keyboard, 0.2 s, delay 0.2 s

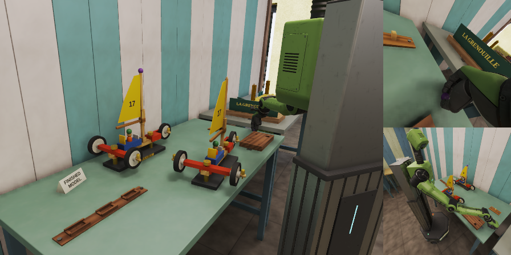R 407 477 1472, 0 100 -1, -4 1 100, 15, tips 15 31 124, 24 61 125, 6 61 125, -10 41 58. Base. Camera 493, 1 31 95, 100 -3 0

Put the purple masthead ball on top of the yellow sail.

> a10 r23 w2 q1 x14 thumb -1 -3 0 index 0 1 0 middle 0 2 0 ring 0 0 2
